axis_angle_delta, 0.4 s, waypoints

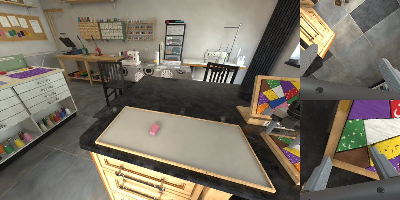R 207 -666 36, 0 0 -100, -100 9 0, 68. L 218 263 433, 0 0 -100, 0 100 0, 110. Base. Head -23 31. Camera 123 -35 415, 79 -34 -51, -39 -92 0

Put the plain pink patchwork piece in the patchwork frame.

right position: 0.4 0.6 2.0; rotation: 0.06 0.02 1.00 0.5
left position: 0.0 0.0 0.0
base: 0.0 0.0 0.0
